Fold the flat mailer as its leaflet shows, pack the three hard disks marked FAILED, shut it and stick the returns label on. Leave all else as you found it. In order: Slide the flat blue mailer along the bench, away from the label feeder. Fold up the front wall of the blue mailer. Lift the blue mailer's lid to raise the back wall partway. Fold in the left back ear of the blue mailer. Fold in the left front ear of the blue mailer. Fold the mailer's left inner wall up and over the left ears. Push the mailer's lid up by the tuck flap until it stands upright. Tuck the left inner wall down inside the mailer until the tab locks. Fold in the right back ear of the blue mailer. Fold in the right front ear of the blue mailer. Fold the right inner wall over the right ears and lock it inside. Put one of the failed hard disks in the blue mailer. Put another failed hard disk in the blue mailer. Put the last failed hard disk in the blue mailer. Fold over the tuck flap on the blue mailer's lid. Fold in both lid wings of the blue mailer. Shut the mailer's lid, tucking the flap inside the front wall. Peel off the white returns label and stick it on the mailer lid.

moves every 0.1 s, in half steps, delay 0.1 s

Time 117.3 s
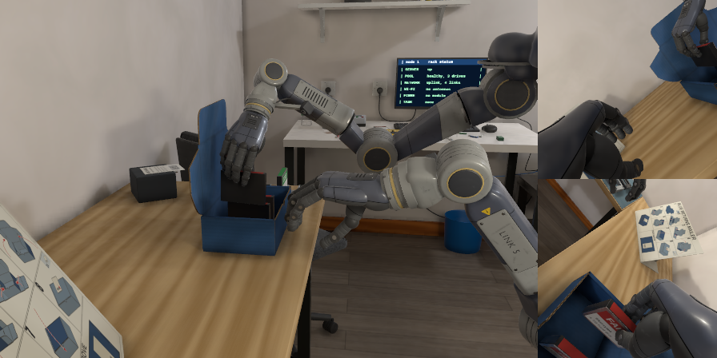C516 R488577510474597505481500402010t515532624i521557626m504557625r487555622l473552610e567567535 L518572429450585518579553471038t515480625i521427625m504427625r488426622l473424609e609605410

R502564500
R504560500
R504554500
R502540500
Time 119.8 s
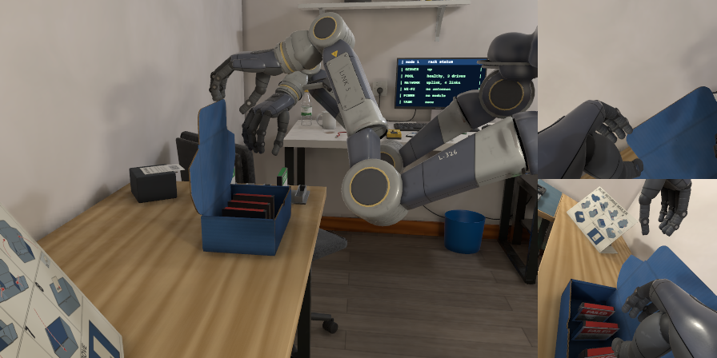C516 R502562537485596476431473433038t515520624i521574625m504573625r487574622l473576609e574573543 L483529504454586524584550480038t515480625i521427625m504427625r488426622l473424609e545559434

R517472607466546479500 L447490563502494500500
R509476608466544479500 L448500551502496502500
R495478607466542481500 L466504525
R482482600466540481500 L488504503
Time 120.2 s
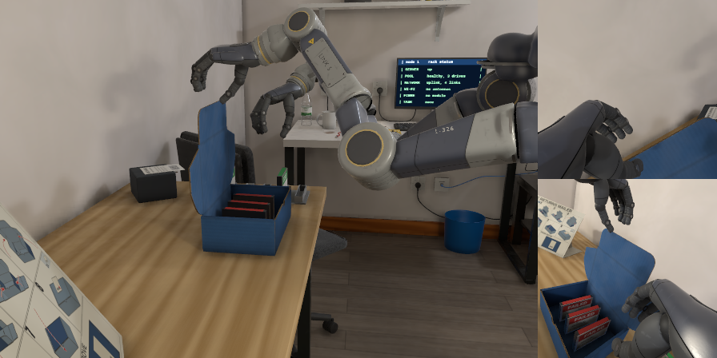C516 R505555563488587452407473474038t515520624i521574625m504573625r487574622l473576609e576566554 L472528518453585523585551484038t515480625i521427625m504427625r488426622l473424609e545546445

R465486585466536481500
R448492567468534483500 L501502494500498500500
R434502532471534484500 L502500496
R427510496471532486500
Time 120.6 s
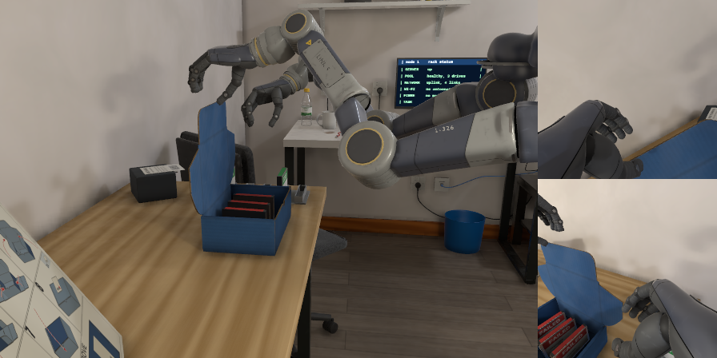C516 R496553577485576437402483502038t515520624i521574625m504573625r487574622l472576609e574557560 L472528518453585523585551485038t515480625i521427625m504427625r488426622l473424609e545546445

R435516469473528488500
R448518460477524490500
R471512470488516495500
hold
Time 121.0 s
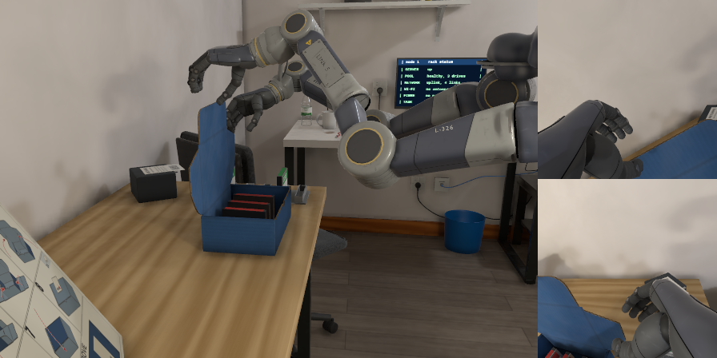C516 R483556572478564426403494524038t515520624i521574625m504573625r487574622l472576609e571556556 L471528517453585523585551485038t515480625i521427625m504427625r488426622l473424609e545546445

hold
hold
hold
hold
R501498494 L500498496
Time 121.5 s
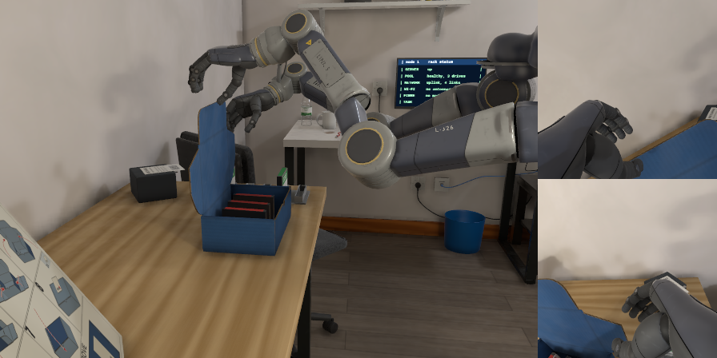C516 R482556572477564427403494525038t515520624i521574625m504573625r487574622l473576609e571557555 L472528518453585523585551485038t515480625i521427625m504427625r488426622l473424609e545546445

R501498492 L499498494
hold
hold
hold
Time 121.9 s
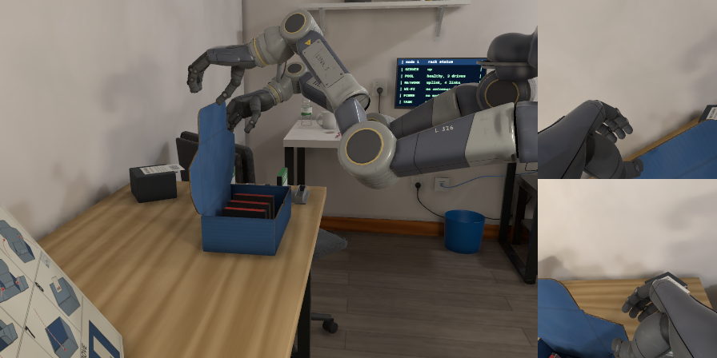C516 R482557571477564427403494525038t515520624i521574625m504573625r487574622l472576609e571558554 L471528517453585523585551485038t515480625i521427625m504427625r488426622l473424609e545546445

L502514498t500492499i500504500m500505500r500505500l500505500
L502530498
L502536496t500493500i500504500m500505500r500505500l500505500
L502536496t500496500i500504500m500505500r500505500l500505500
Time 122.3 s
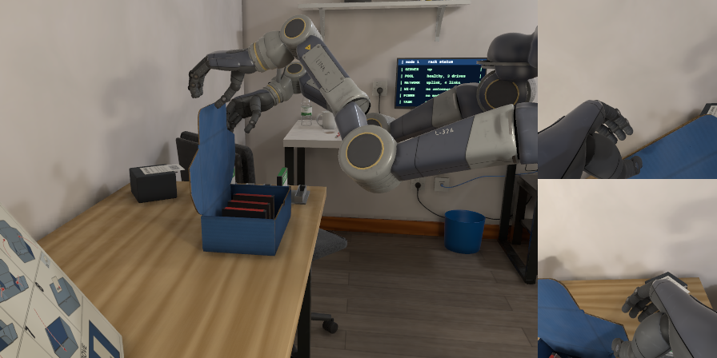C516 R482557571477564427403494525038t515520624i521574625m504573625r487574622l472576609e571558554 L471531517453585523585551485029t515474624i521430625m504430625r488430622l473428609e545549444

L502532498500500498500t500497500i500504500m500505500r500505500l500505500
L502524498t500496500i500504500m500505500r500505500l500505500
L502514496i500504500m500505500r500505500l500505500
Lt499497500i500504500m500505500r500505500l500505500
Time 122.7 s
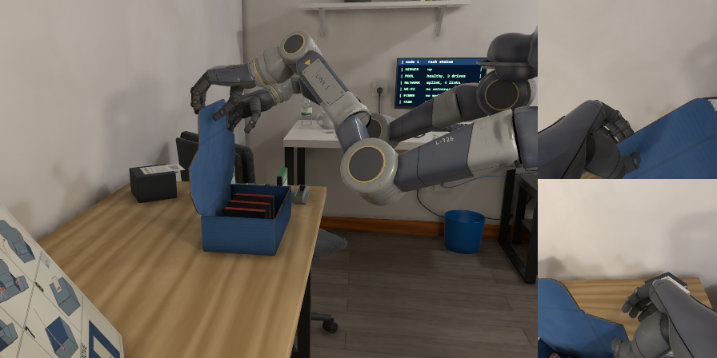C516 R482557571477564427403494525038t515520624i521574625m504573625r487574622l472576609e571558554 L471539517454586523585550485018t516469624i521435625m504437625r488437622l473434609e546554443

Lt499496500i500504500m500505500r500505500l500505500
L502498498t500496500i500504500m500505500r500505500l500505500
Lt500496500i500505500m500505500r500505500l500505500
Lt500496500i500505500m500505500r500506500l500505500
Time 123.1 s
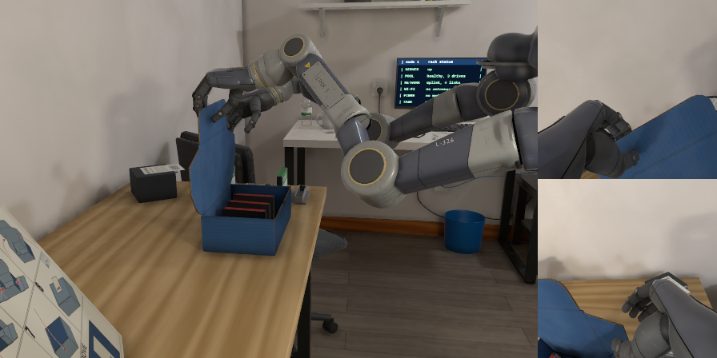C516 R482557571477564427403494525038t515520624i521574625m504573625r487574622l473576609e571558554 L471539517454586523585550485010t515465624i521439625m504442625r488442622l473440609e546554443

Li500505500m500505500r500506500l500501500
Lt500500499i500505500m500504500l500499500
Li500505500m500503500r500501499
Lt500497499i500502500m500501499r500502499l500501500
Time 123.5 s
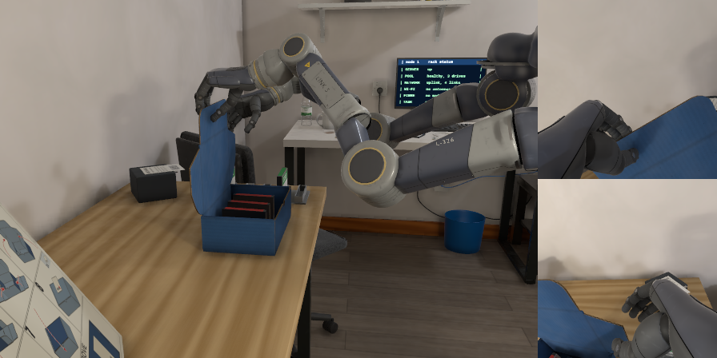C516 R482557571477564427403494525038t515520624i521574625m504573625r487574622l472576609e571558554 L471539517454586523585550485003t515464625i521445626m504447626r488448622l472442609e546554443

L504500496500500504500t501487497i500503498m500502498
L515504493504500526500t502480494i500506497m500504498
L531508489510500547500t503476491i500509495m500506497r500503499l500502499
L543514488510500551500i499510496r501504498
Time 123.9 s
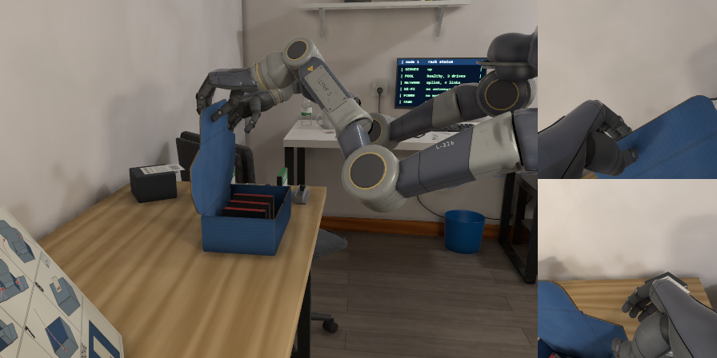C516 R482557571477564427403494525038t515520624i521574625m504573625r487574622l472576609e571558554 L473539517443579524578561486000t515462624i521446625m504448625r487448622l472442610e548563438

L545522488510500547500t502479492l501503499e530576455
L539534491510498543500l501502500e535566459
L531544491507498538500
L522552494507500530500
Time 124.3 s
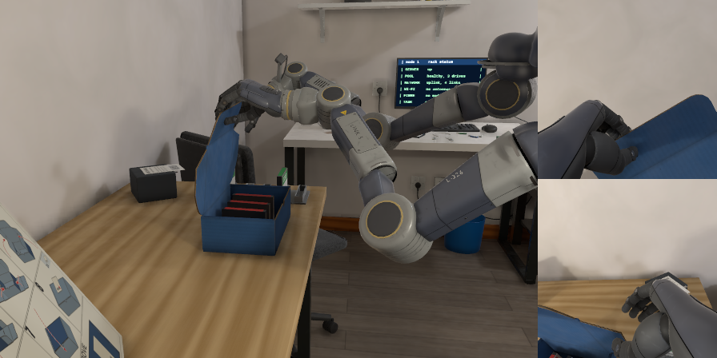C516 R482556571477564427403494525038t515520624i521574625m504573625r487574622l472576609e571557554 L481541515422555529555583490000t515461624i520446625m503448625r488447622l472441609e553574431

L512552495506500522500t501483493i500511495m501509495l500503499
L504540498503498510500
hold
hold
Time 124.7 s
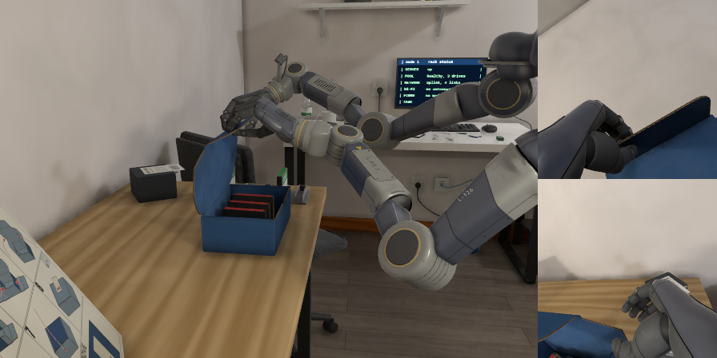C516 R482557571477564427403494525038t515520624i521574625m504573625r487574622l472576609e571557554 L485548515413540530539592492000t515460624i521447624m503447625r488447622l473444609e559582426

L498510498i499508497
L500512496t501487495i500506498m501507497r500504498
L505522490t500495498i500502499m500502499r500501499
L509534485t500501500i500499500m500499500r500499500l500499500
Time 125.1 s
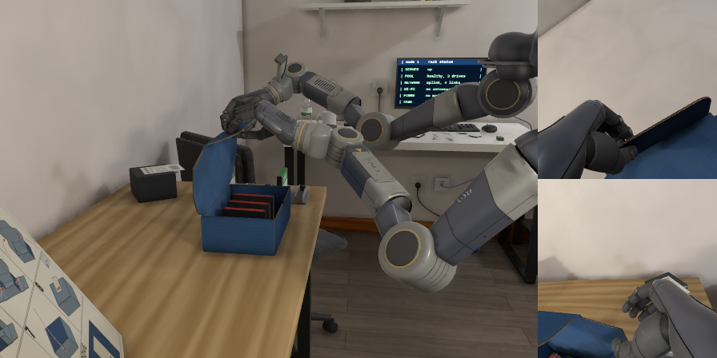C516 R482556571477564427403494525038t515520624i521574625m504573625r487574622l473576609e571557554 L485548514413540530539592493000t515460624i520447624m503447625r488447622l473445609e559583426

L505542486t500502500i500498500m500498500r500498500l500498500
L499542488t500502500i500497500m500497500r500497500l500496500
L493546489t500503500i500497500m500498499r500497500l500495500
L487550491t500511500i500487500m500490499r500490499l500489500
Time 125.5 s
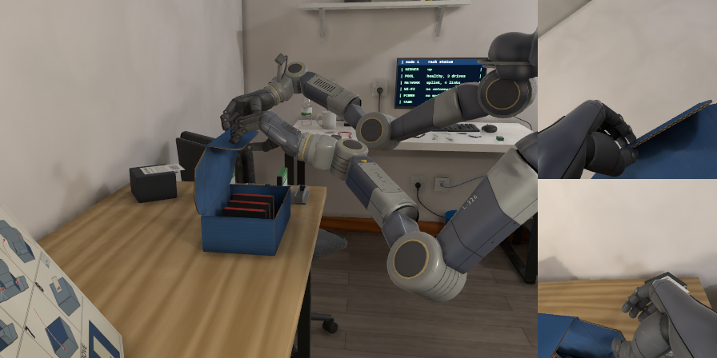C516 R482556571477564427403494525038t515520624i521574625m504573625r487574622l472576609e571557554 L487555514413539531539592492010t515465625i521443625m503439627r487441623l473442609e563587424

L475548494499498494500t500516499i500481500m501488498r500486498l499488501
L468542499499500490500t500516498i500485500m501489497r501487498l500489501
L464532503499500488500t500506499i500495500m502495497r501489498l500492500
L468522501499500488500t500499501
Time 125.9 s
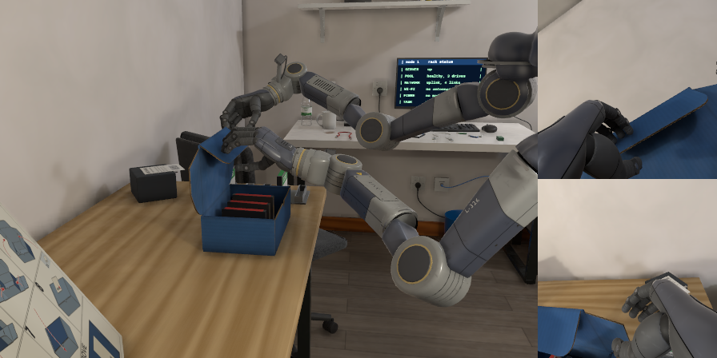C516 R482557571477564427403494525038t515520624i521574625m504573625r487574622l472576609e571557554 L483563513414541530541591492041t515480624i521426625m504422626r487426621l472429609e564587423

L507498487499500488500m501505499r500498499
L547476468499500486500t500498501m500507500r500504501e512516481
L552446445502504480500t500499500i500502500m500507500r499505501e507512469
L536428431506512471500m499507500r499505501e495500464
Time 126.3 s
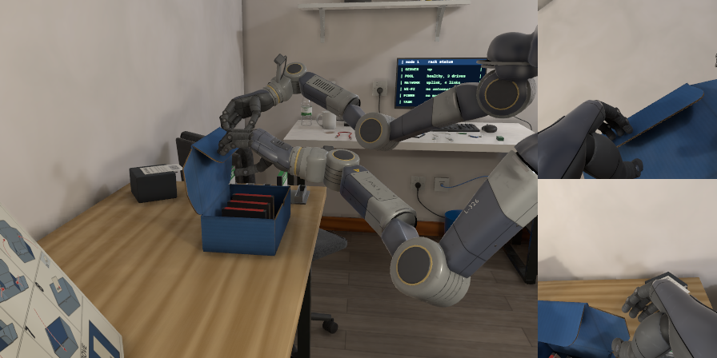C516 R482557571477564427403494525038t515520624i521574625m504573625r487574622l472576609e571557554 L486562510419550530550586491039t515479625i521427625m505423624r488423621l473425609e564588420

L511442421515516461500e486492459
L489466415522516454500m499502501e480488456
L474482412526516448500e478480450
L468486412527516445500m500499501e473472448
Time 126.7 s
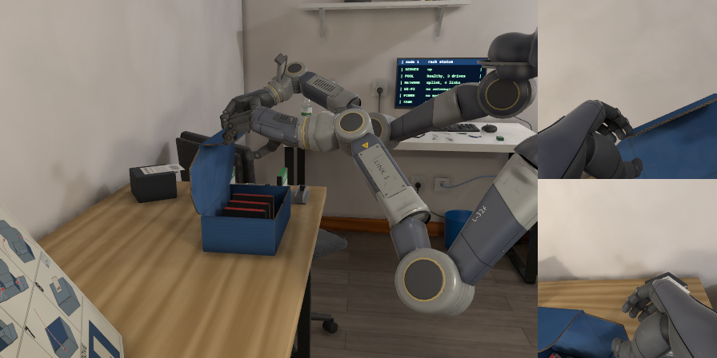C516 R482557571477564427403494525038t515520624i521574625m504573625r487574622l472576609e571557554 L488552493441567545573568494036t515479625i521428625m504429624r487427621l473425609e561586410

L457492419527516445500
L442502431527518445500
L432510456526516450500
L428518482524514452500
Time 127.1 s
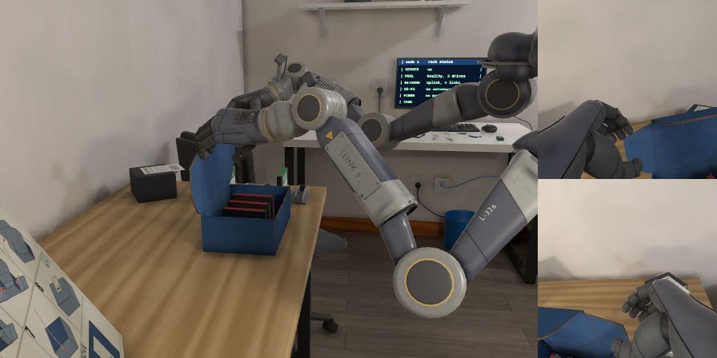C516 R482556571477564427403494525038t515520624i521574625m504573625r487574622l472576609e571557554 L479552478473573563592539494036t515479625i521428625m504428625r487427621l473425609e556580403

L434524502522512456500
L447522511519510464500
L473512510512506481500
L494504504
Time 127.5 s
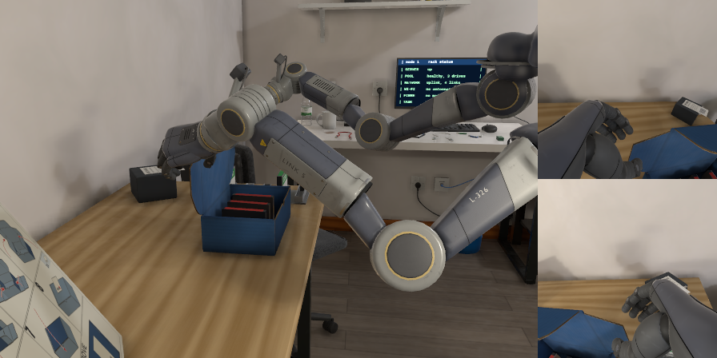C516 R482557571477564427403494525038t515520624i521574625m504573625r487574622l472576609e571557554 L466556477503566575599508489036t515479625i521428625m504428625r487427621l473425609e548570405

hold
hold
hold
hold
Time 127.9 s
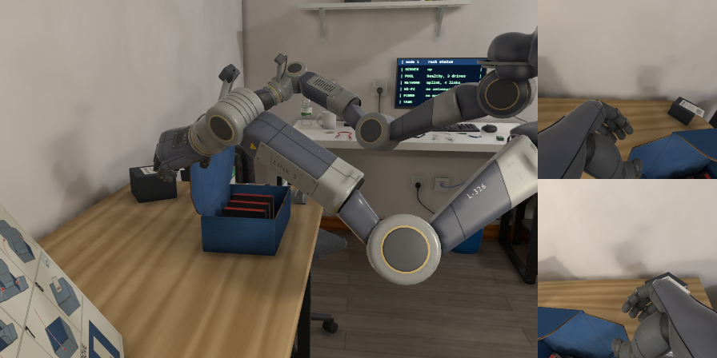C516 R482556571477564427403494525038t515520624i521574625m504573625r487574622l472576609e571557554 L465556478505564577599506489036t515479625i521428625m504428625r487427621l473425609e547570406

hold
L504500500
hold
L502498500
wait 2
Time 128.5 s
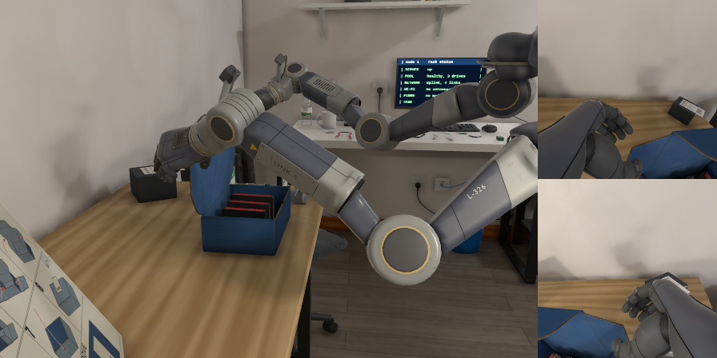C516 R482556571477564427403494525038t515520624i521574625m504573625r487574622l472576609e571557554 L465557478505564577599506489036t515479625i521428625m504428625r487427621l473425609e547570406

R499510484500502500500t500506500i500495500m500496500r500495500l500494500 L505510512500498500500t500495500i500504500m500505500r500505500l500505500
R495520470 L506522526500496500500
R493526464500504500500i500495500m500496500r500495500l500494500 L507526532500496500500t500495500i500504500m500505500l500505500
R493524466500504502500t500504500i500495500m500496500r500495500l500495500 L507524530500494500500t500495500i500504500m500505500r500505500l500505500
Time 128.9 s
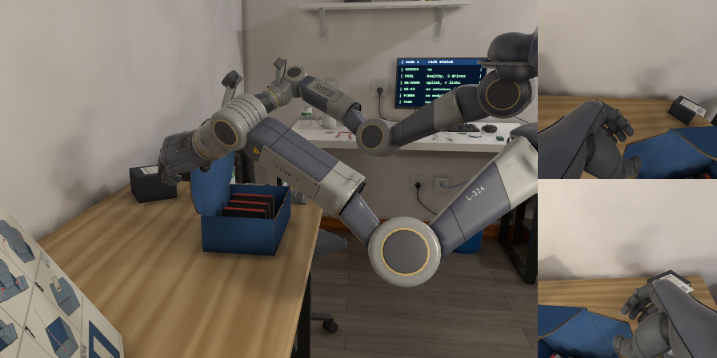C516 R481560567476564427404494526029t515525624i521569625m504570625r487569622l472571609e571560552 L465560482503564577599506490028t515475625i521431625m504432625r487431621l473429609e548571407

R493522470500504502500t500504500i500495500m500496500r500495500l500495500 L506522526500494502500t500495500i500504500m500505500l500505500
R496518476t500504500i500495500m500496500r500495500l500495500 L506518520t500495500i500504500m500505500r500505500l500505500
R499510484t500504500i500494500m500496500r500495500l500495500 L503510512t500496500i500504500m500505500r500505500l500505500
Rt500504500i500494500m500496500r500495500l500495500 Lt500495500i500504500m500505500r500505500l500505500
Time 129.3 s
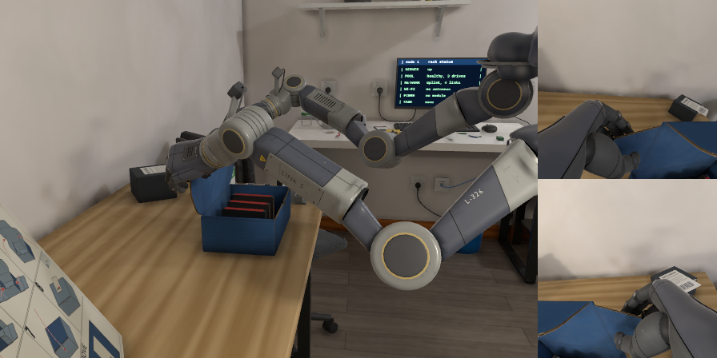C516 R479565561474564428404493528020t515529624i521564626m504565625r487564622l472565609e572567547 L466565488501564577600507493017t515469625i521436625m504438625r487436621l473435609e550574410

Rt500504500i500494500m500496500r500495500l500495500 L502498498t500495500i500504500m500505500r500505500l500505500
Rt500505500i500494500m500496500r500494500l500496500 Lt500495500i500504500m500505500r500505500l500505500
Rt500505500i500494500m500496500r500494500l500496500 Lt500495500i500504500m500505500r500505500l500505500
Rt500505500i500494500m500496500r500494500l500496500 Lt500495500i500504500m500505500r500505500l500505500
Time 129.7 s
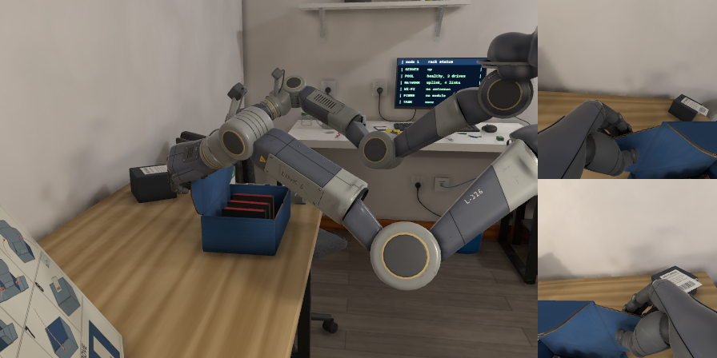C516 R479565561474564428404493528007t515535625i521555626m504560625r487556622l472559609e572567547 L466565488501564577600507493005t515463625i521442625m504445625r487443621l473442609e550574410

Rt500505500i500495499m500495500r500495500l500495500 Lt500495500i500504500m500505500r500505500l500505500
Rt500505500i500496499m500495500l500495500 Lt500500499i500504500m500500499r500504500
R502498498t500500499i500498499m500495500r500499499 Li500505500m500499499r501500500
Rt500500499m500495500 Lt500497499m500502499r501501499l500502500
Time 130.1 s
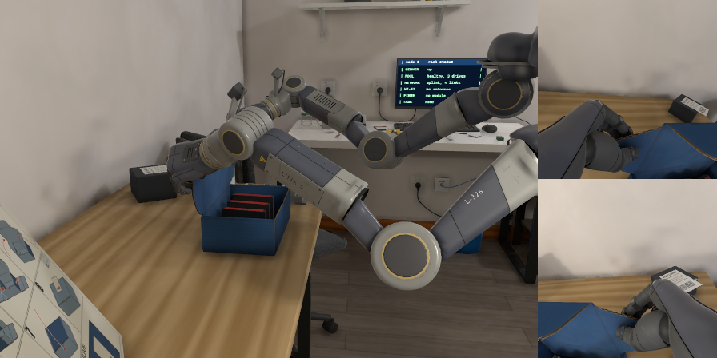C516 R479564561474564428404493528001t515538625i521553626m504554625r487553623l472554609e572567547 L466565488501564577600507493002t515463625i521446625m504446626r487447622l473447609e550574410

Rt501510497i499495498m500500499r501497499l500497500 Lt500488497i500502498m500504499r501502499l500503500
Rt501518494i499492497m500499498r501498499l500497500 Lt501481494i499505497m500506498
Rt502524492i499489496m500498498r501497499 Lt502476491i499508496m501506497
R504496500i499488495m500496498r501496498 L502496498m501507497r500503499
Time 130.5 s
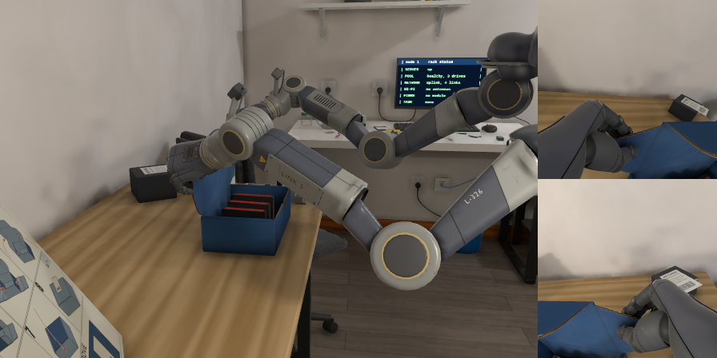C516 R479565561474564428404493528000t515540624i521553626m504554625r488553622l472550609e572567547 L466565488501564577600507493000t515460625i521447625m504447625r488446622l473450609e550574410

Rt502520493i499487495 Lt502479492
Rt502519492i498486494 Lt502480492i500510496r500504498
R502496500 Lm500508496
hold
hold
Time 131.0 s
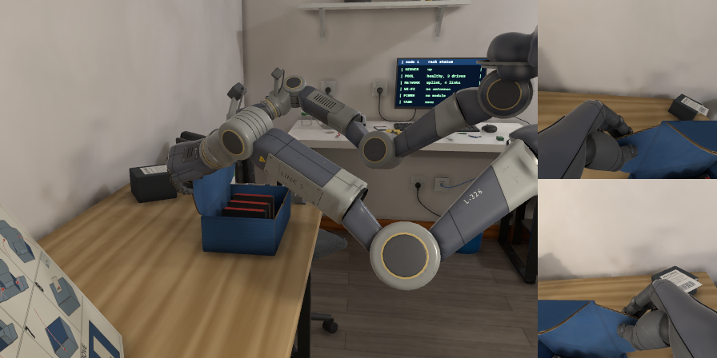C516 R479564561474564428404493528000t515540624i520553626m504554625r488553622l472550609e572567547 L466565488501564577600507493000t515459625i522447625m504447626r487447621l473450609e550574410

R504498500
R508498499500510500500 L506498497502490500500
R514498497500526498500 L514498497502474498500
R523498490498544496500e531564463 L526498498500456496500
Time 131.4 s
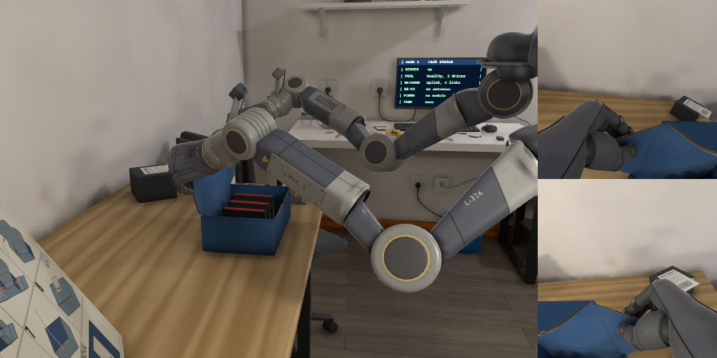C516 R480565561470564429406493534000t515540624i520553626m504553625r488553622l472550609e572569546 L466565488497564577600507499000t516460625i522447625m504447626r487447621l473450609e551575410

R529500483496560494500 L534498503501440492500
R530500477491568489500 L535498509505430486500
R526500470485570483500 L531498515508428479500e499492560
R517498466481570484500 L528498522512430479500e492478569
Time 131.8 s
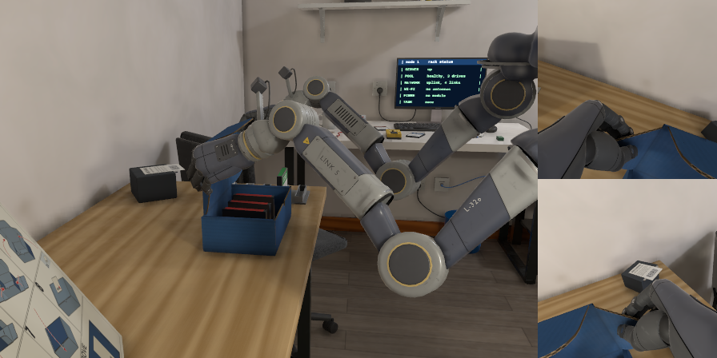C516 R484564559445564446431501572000t515540624i520552626m504554625r488554622l472550609e580583536 L471565488468564570590498543000t515460625i522447625m504447626r487446622l473450609e555580417

R513500461479570488500 L526498528517430483500i498508497m501509496e493472579
R510500457477568494500 L525498532517430485500e493464585
R506500457480564496500 L521498534517434487500t503478491r501503499e495454587
R507504463482552500500 L523502530518446494500e504466570
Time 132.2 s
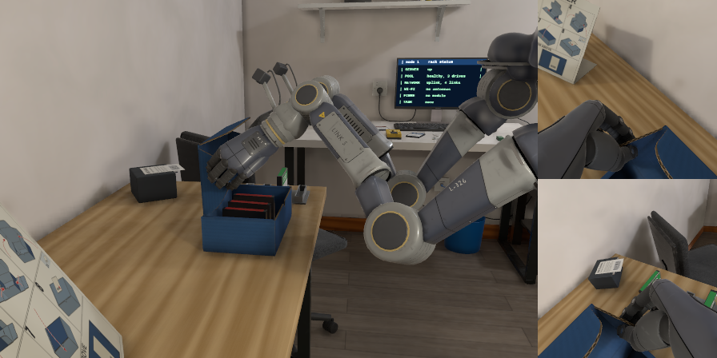C516 R487564553427561471477518596000t515540625i520553626m504553624r488553621l472550609e580586524 L476564493442562553556482581000t515460625i520447625m504447626r487447621l473450609e554575432

R519512468485532511500 L532510519519464508500
R534524471490514523500 L543522508518484521500
R544538476497502530500 L550534500514498527500
R544548480501494532500 L552546496511506531500
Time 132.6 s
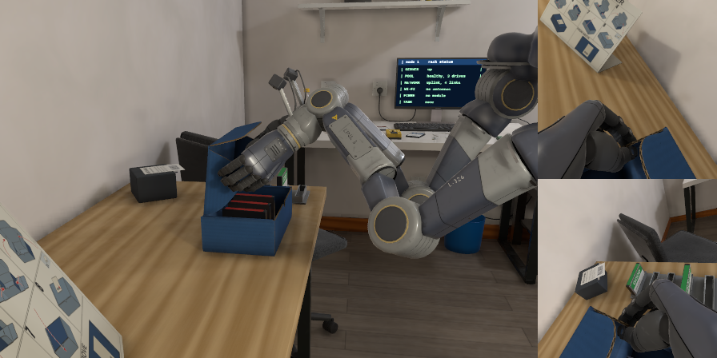C516 R493567549413546485496523597000t514539624i520553626m504555625r488555622l472550609e592595516 L483568495424547545538476589000t514460625i520447625m504445626r487444622l473450609e560579438

R541556482503492532500 L548552496509506531500t504479491i500508496m500512494
R533554483502494526500 L538550499506506526500
R519544486503496516500i500488495r500493497 L526540502503506516500
R507530489503496506500 L514526505501504508500t505479492i500507498
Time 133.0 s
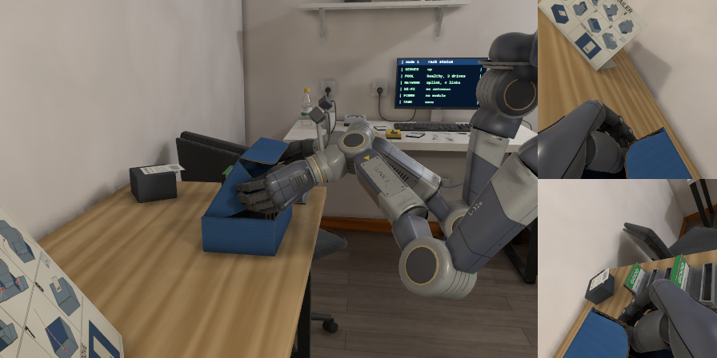C516 R500574548405528485490517598000t514539624i520552626m504555625r488555623l472550609e611602515 L490575493417529547544482588000t514460624i521447624m503445627r487444622l473450609e569589430

L508516505
hold
R495512490498496496500
hold
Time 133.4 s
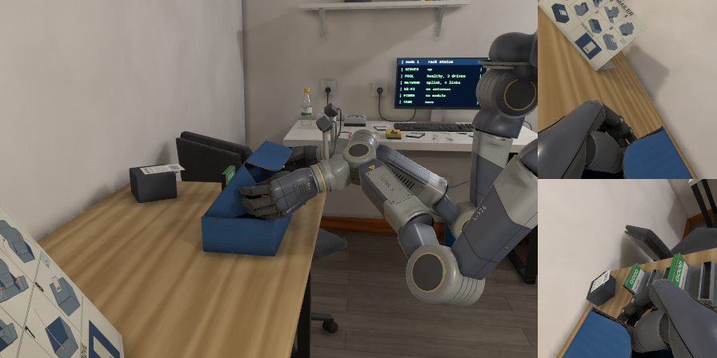C516 R501576548404526486489515598000t514539624i522552626m504555625r487555623l472550609e616604515 L491576493416525547544484588000t515460624i522447625m503445626r487445622l473450609e571592428

hold
Lt502488496i499504498m501507496r500503499
Lt500499500i500501500m500501500r500501500
Rt504520493i498489496r501492496 Lt500501500i500499500m500499500r500499500l500498500
Lt500502500i500497500m500497500r500497500l500497500
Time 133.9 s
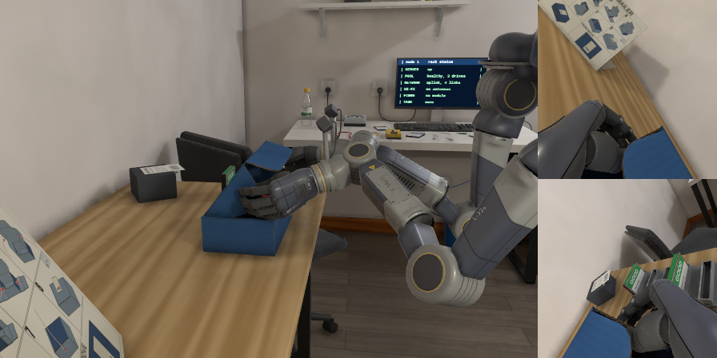C516 R501576548404525486489515598000t514539624i522552626m504555625r487555623l472550609e616604515 L491576493416526547545483588002t514462625i522446625m503444627r487444623l473450609e571592428

Lt500503500i500497500m500496500r500496500l500496500
Lt500507500i500493500m500492500r500495500l500490500
Lt501514500i500484500m500486499r501489499l498483500
Lt501520499i500475498m501477497r500484500l499476500
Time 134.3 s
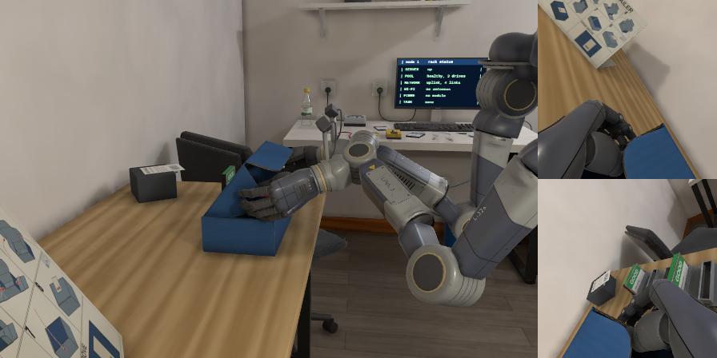C516 R501576548404525486489515598000t514539625i521552626m504555625r486554622l472550609e617604515 L491577494417527549545483587018t514469625i522437625m503435626r487437622l473439609e571592428

Lt501517499i499481499m501485498r500479499l500484501
Li499492500m501492500r500487499l501487500
Lt500504500m501500501r500495499
hold
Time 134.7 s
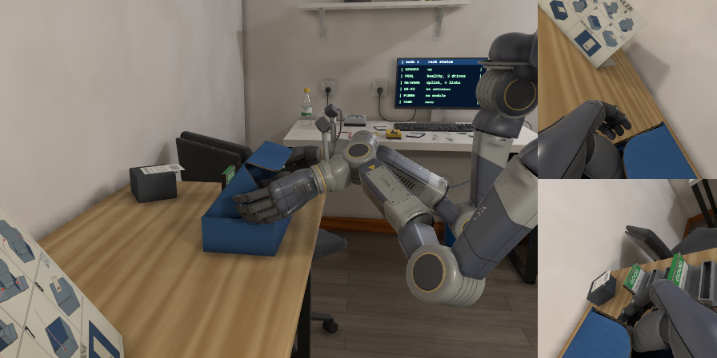C516 R501576548404525486489515598000t515539625i521552626m504555625r486554622l472550609e616604515 L491577494417527549546483587051t515485624i521419625m504420625r487419621l472420610e571592428

L506498496m500501500
L519494488
L532490473
L542484454
